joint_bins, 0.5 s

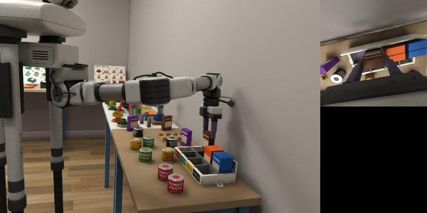R joints 29 98 -88 88 -85 94 -141, 789 133 132, 2 -5 -100, 33 -94 6, 59. Torso joints 608. Base. Camera 621 -958 452, -4 98 -20, 100 6 6

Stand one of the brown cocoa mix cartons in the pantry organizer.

130 117 121 127 122 117 125 135 128 128 128 128
